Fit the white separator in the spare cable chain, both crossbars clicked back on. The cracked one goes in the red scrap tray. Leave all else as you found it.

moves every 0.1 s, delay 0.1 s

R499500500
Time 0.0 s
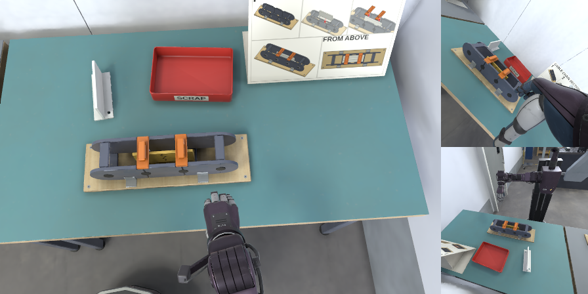C571 R494692275500600500482500598081t513490603i518589604m503590605r489590602l476588586e511679194

hold
Ri501500500r500491501l500498501
Rm501500500r500464495l502480506
Ri502500500m502500500r502446473l505455497
Rr502456456l506448473
Rl504466460
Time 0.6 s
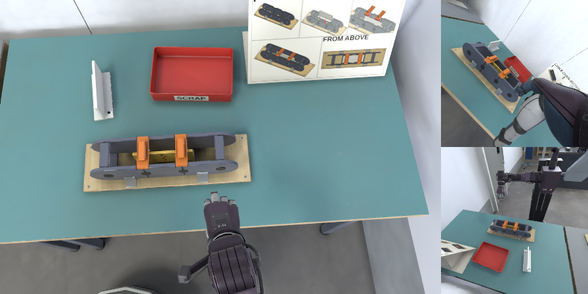C571 R494692275500600500482500598081t513490603i519589604m505590605r490543588l479555589e511679194

hold
Rl500500488
Rr500500498l501500497
R498498501r500500498l501500498
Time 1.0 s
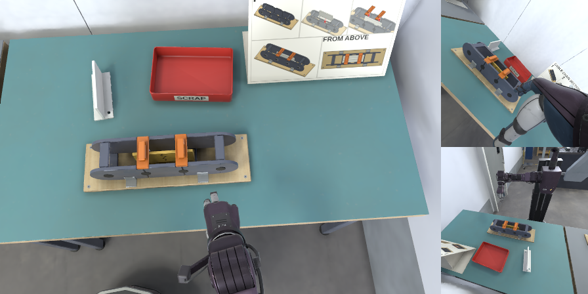C571 R494692275500600500482500598081t513489603i520589604m505590605r491533559l482532553e511679194

R498494500e500494500
R499487500r500500498l500500499e500488500
R499481500l500500499e500481500
R499475500e500479502
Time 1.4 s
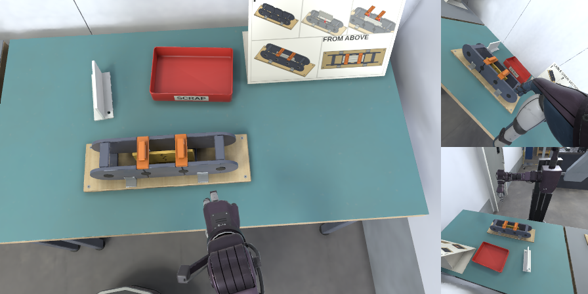C571 R494688275500600500482500598081t513489603i520589604m505590605r491533557l482532551e511675194

R498472501l500501499e500476502
R499471501r500501499e500474501
R499473500e500473500
R499476500e500476499
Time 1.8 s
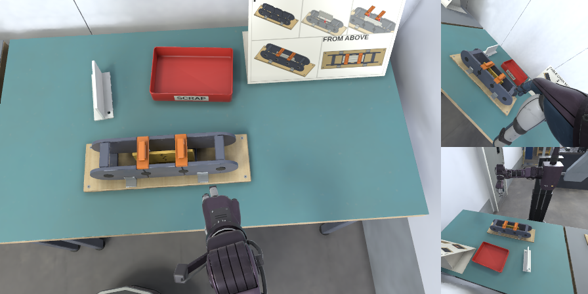C571 R494679275500600500482500598081t513489603i520589604m505590605r491533556l482533550e511668195

R498477500e500477500
R499478500e500478500
R499478500e500478500
R499479500e500479500
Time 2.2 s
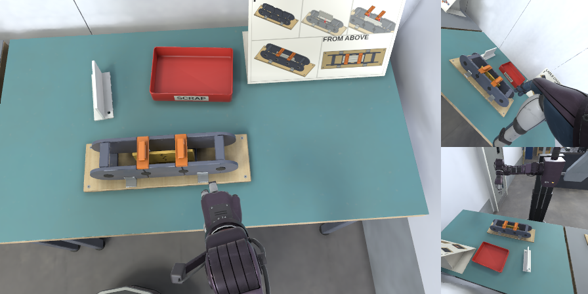C571 R494670275500600500482500598081t513489603i520589604m505590605r491534556l482533550e511659195

R498480500e499480499
R498477500e499477499
R499476500e499477500
R499475501e500475500
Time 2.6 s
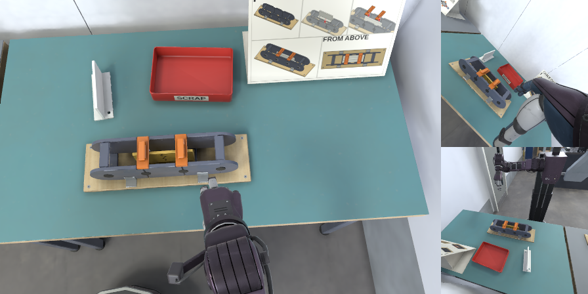C571 R493661275500600500482500598081t513489603i520589604m505590605r491534556l482533550e511648195

R499475501e500476500
R498474501e500475500
R498474500e500475500
R498476500e500476499
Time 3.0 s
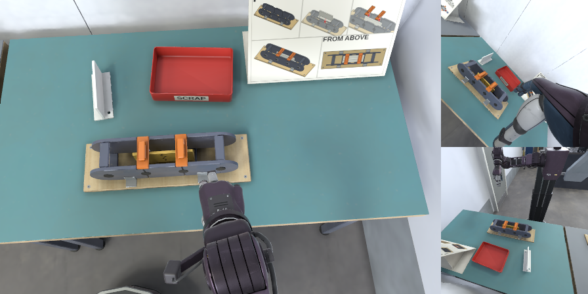C571 R494651275500600500482500598081t513489603i520589604m505590605r491534556l482533550e511639195

R499480500e500478498
R499484500e499480497
R499491500e499488498
Re500493498
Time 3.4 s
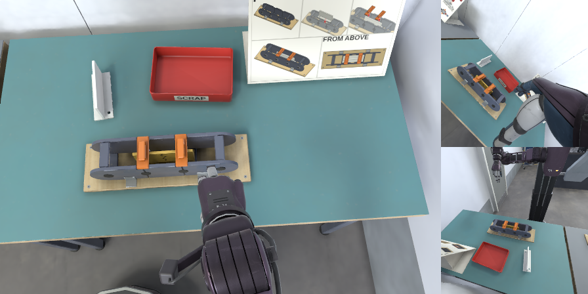C571 R494645275500600500482500598081t513489603i520589604m505590605r491534556l482533550e511632194

hold
hold
hold
hold
B500500501
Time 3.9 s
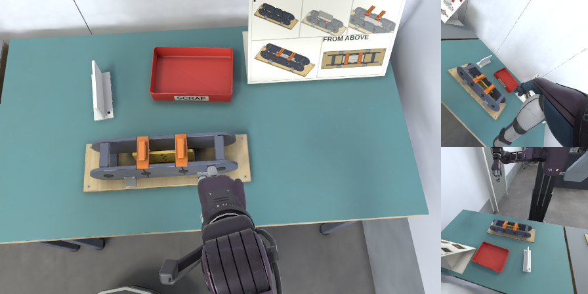C571 R494645275500600500482500598081t513489603i520589604m505590605r491534556l482533550e511631194

B503497507
B509493519
B516487534
B523483548
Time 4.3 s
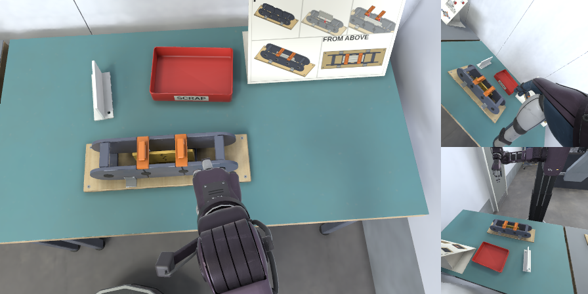C571 R490645282500600501477499597081t513489603i520589604m505590605r491534556l482533550e512631203

B529479560
B533476568
B535474574
B537473577
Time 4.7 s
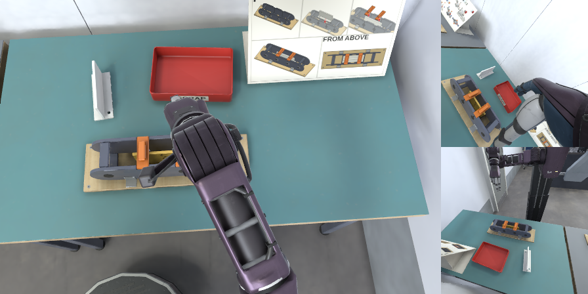C571 R476645313500600500460500591081t513489603i520589604m505590605r491534556l482533550e511631239

B537474577
B536475575
B534476571
B530478563
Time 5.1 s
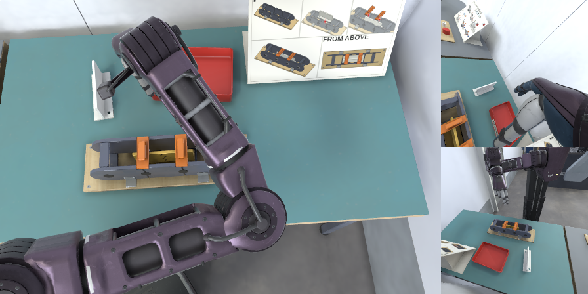C571 R455645340500600500443500582081t513489603i520589604m505590605r491534556l482533550e506631269

B524482551
B518486538
B511491524
hold
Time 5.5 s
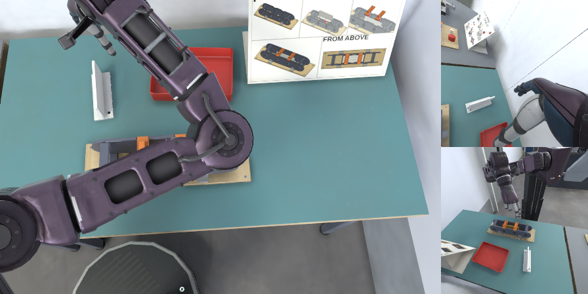C571 R436645358500600500432500573081t513489603i520589604m505590605r491534556l482533550e494631299

hold
hold
hold
hold
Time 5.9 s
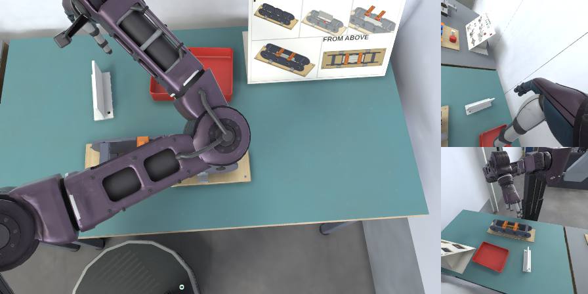C571 R436645357500600500432500573081t513489603i520589604m505590605r491534556l482533550e494631299

hold
hold
hold
R499501498t500501500i500499500m500499500
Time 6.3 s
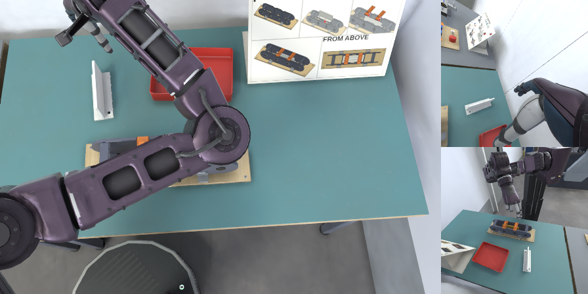C571 R436645358500600500432500573081t513489603i520589604m505590605r491534556l482533550e494631299

R500507495500497500500t500512501i500485501m500488500
R501515491500494500500
R503525485500490500500t500514501i500487500m500488500
R505533480500488500500t500512500i500489500m500488500
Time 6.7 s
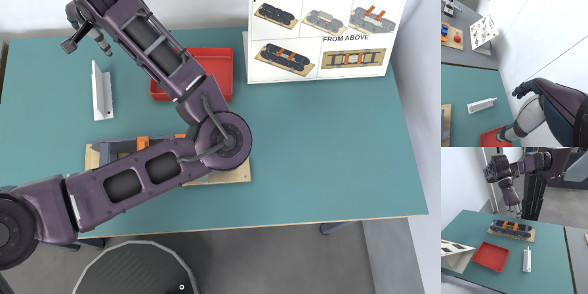C571 R436649356500600500428500570065t513500604i520575605m505579605r491534556l482533550e495632297

R507540475500485500500t500513500i500488500m500488500
R507545472500482500500t500513500i500488500m500488500e504528468
R507549471500481500500t500511500i500495500m500489500
R506550471500481500500t500503500i500495500m500495500
